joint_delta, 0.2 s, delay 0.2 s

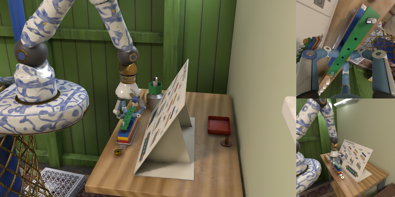R joints 9 32 25 132 -32 25 -137, 377 78 69, -4 -1 -100, -100 0 4, 28, tips 0 -25 132, 17 11 132, -17 11 132. Torso joints 577. Base. Camera 647 -1020 669, -15 89 -42, 99 17 0

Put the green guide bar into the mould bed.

R500500500500500500500506t500498500i503501500m497501500 B500500500
